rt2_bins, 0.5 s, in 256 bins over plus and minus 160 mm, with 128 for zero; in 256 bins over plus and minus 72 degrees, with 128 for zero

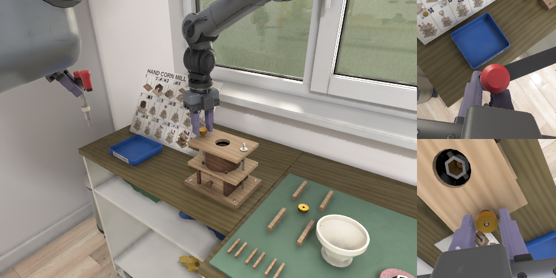R 452 -189 959, 0 0 -100, -74 67 0, 34. L 453 239 1044, 23 -52 -82, -91 -42 0, 15. Base. Camera -299 -462 1366, 83 28 -49, 30 -95 -3

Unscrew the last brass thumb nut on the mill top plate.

0 128 128 127 128 128 22 163 128 128 128 128 128 128 255 128 128 128
